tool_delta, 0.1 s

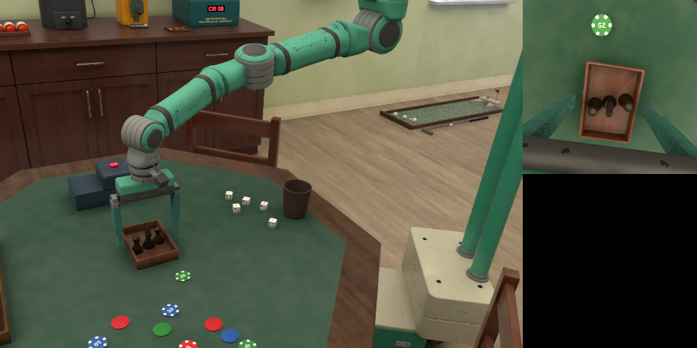R -240 702 983, 0 100 0, -87 0 -50, 128. Camera 1503, 3 46 89, 100 -6 0

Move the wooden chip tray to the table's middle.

R500500454500500500500
